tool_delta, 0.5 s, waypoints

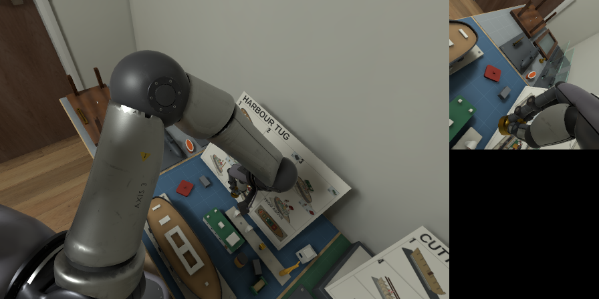R 119 576 296, 10 99 -8, -58 12 81, 0, tips 13 32 104, 20 42 105, 5 47 105, -9 36 47. Base. Camera 1565, 12 80 59, 99 -15 0

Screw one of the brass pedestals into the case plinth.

R545634485491499425501t501511496i499496499m500493497r500500500 B500500500
